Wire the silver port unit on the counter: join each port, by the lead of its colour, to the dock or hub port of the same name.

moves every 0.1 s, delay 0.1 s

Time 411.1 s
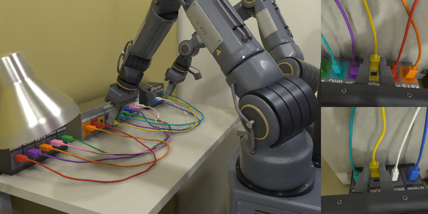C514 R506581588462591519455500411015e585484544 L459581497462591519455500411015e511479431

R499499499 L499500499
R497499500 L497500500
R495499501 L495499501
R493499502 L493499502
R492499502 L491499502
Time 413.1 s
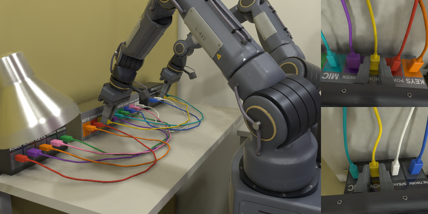C514 R500581591462591518455500411015e580489546 L454581499462590519455500411015e507484433

R488498506502500504500 L488499505502500503500
R493498503502500503500 L493499502502500502500
R497498500501500501500 L498499500501500501500
R501499498501500500500 L501499498501500500500
R501499498 L502499497500500500500
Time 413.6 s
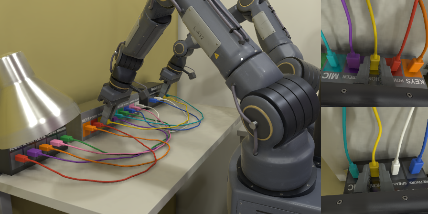C514 R500581591462591519455500411015e581487546 L454581499462591519455500411015e508482433

R502499498500500500500 L502499497
hold
hold
R502499498500500500510 L502499497500500500510
hold
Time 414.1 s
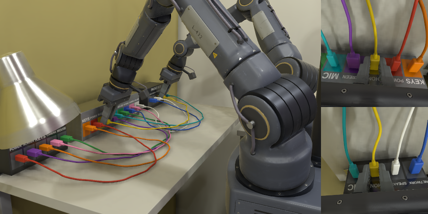C514 R500581591462591519455500411015e581487546 L454581499462591519455500411015e508482432

hold
hold
hold
hold
R500498498
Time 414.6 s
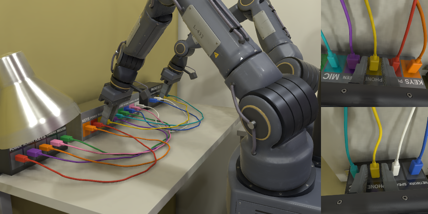C514 R501581590462591519455500411025e582487545 L454580499462591519455500411025e509482432

R501495498 L502496498
R503490497 L504491497
R507481496 L507481495
R510473495 L509473493
R515462494 L513462490
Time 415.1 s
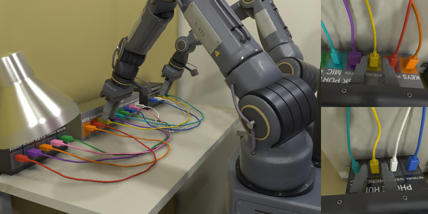C514 R503574589462591519455500411025e585483543 L457574497462591519455500411025e511478429

R520458493500500500525 L517458487500500500525
R527461491 L523461482e514480471
R533468490 L529469477
R539481488 L532482473
R540491488 L533492473
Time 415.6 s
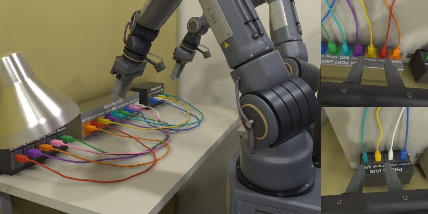C514 R518557585462591519455500411050e598473532 L469557488462591519455500411050e520467414

R532498490 L526498479
R521499493 L517499486
R510500496 L507500493
L503500497
hold
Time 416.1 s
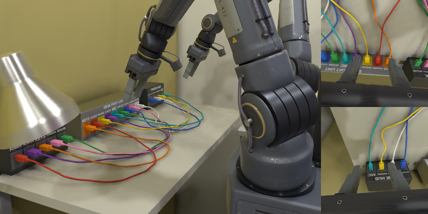C514 R527557582462591519455500411050e604469526 L477557482462591519455500411050e524464408

hold
hold
hold
hold
hold
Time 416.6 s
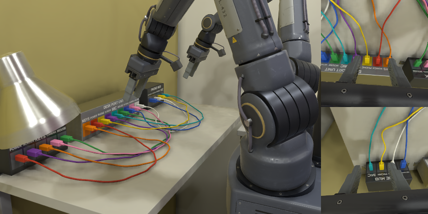C514 R527557583462591519455500411050e604469526 L477557482462591519455500411050e524464408

hold
hold
hold
hold
hold
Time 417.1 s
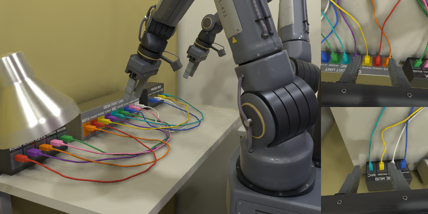C514 R527557583462591519455500411050e604469526 L477557482462591519455500411050e524464408

done
